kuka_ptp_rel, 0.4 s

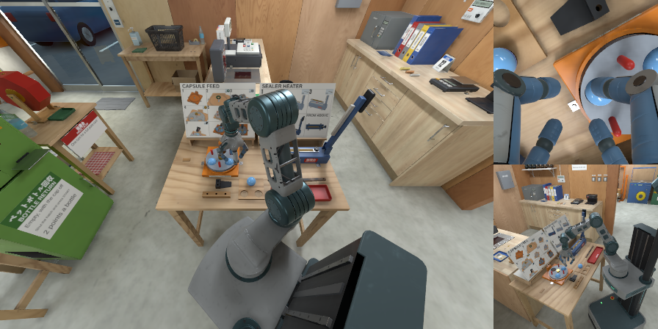R joints 99 -78 22 103 0 54 14, 396 -305 116, 0 0 -100, 81 -58 1, 53, tips 0 -36 157, 37 0 157, 0 36 157, -37 0 157. Torso joints 574. Base. Head -52 50. Camera -12 103 742, 40 -50 -77, -78 -62 0

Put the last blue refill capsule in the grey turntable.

PTP_REL {A1 9.35, A2 -5.46, A3 -8.33, A4 16.54, A5 -0.33, A6 -7.98, A7 -6.44}
GRIP(54.4)
SET_thumb({thumb_x 0.0, thumb_y -1.4, thumb_z 0.0})
